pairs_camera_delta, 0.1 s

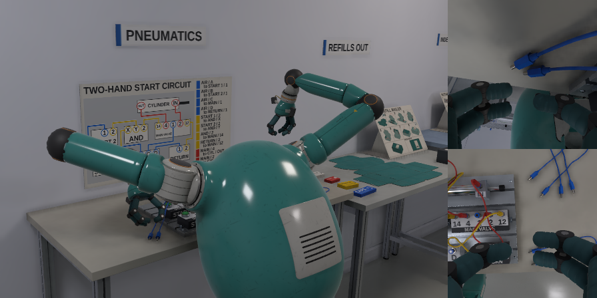R 212 -56 1892, -21 87 44, 77 -13 62, 22, tips 0 -20 130, 12 19 131, -12 18 130. L -225 234 1515, 38 86 -34, 73 -6 68, 21, tips 0 20 130, 12 -18 130, -12 -18 131. Base. Camera 1489, 2 -97 -24

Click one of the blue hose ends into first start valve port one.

R: position x=+0 y=+0 z=+0 thumb thumb_x=+0 thumb_y=+0 thumb_z=+0 index index_x=+0 index_y=+0 index_z=+0 middle middle_x=+0 middle_y=+0 middle_z=+0 | L: position x=+0 y=+13 z=+3 rotation rx=+0.0 ry=+0.5 rz=+0.1 grip=-1 thumb thumb_x=+0 thumb_y=+0 thumb_z=+0 index index_x=+0 index_y=+0 index_z=+0 middle middle_x=+0 middle_y=+0 middle_z=+0
